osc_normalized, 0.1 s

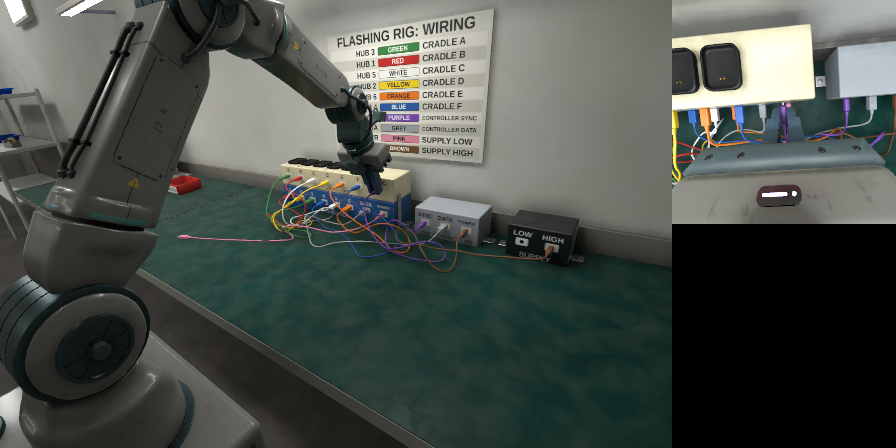R 696 54 110, 41 1 -91, 1 -100 0, 9. Base. Camera 22 -413 382, 68 61 -40, 64 -77 -9

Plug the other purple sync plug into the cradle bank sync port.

[0.007, -0.003, 0.001, 0.000, 0.000, 0.000, 1.00, 0.000, 0.000, 0.000]
